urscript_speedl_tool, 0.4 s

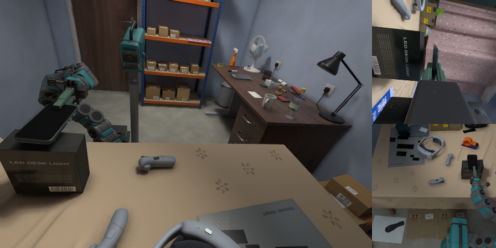R -329 289 459, 15 3 -99, 8 -100 -2, 10. Camera 544, 7 54 84, 99 -14 0

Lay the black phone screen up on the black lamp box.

speedl(in_tool([-0.007, -0.020, 0.023, -0.01, 0.00, 0.00]), a=5)
rq_move(255)
